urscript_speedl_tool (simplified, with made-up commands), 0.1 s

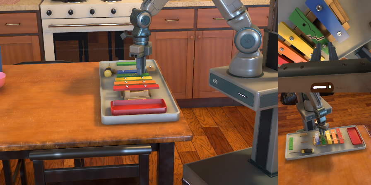R 5 549 1680, 0 100 0, 51 0 86, 18. Camera 630, 0 36 93, 100 1 0

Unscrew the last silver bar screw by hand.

speedl(in_tool([-0.008, 0.000, 0.002, 0.00, -0.01, 2.27]), a=5)
rq_move(198)
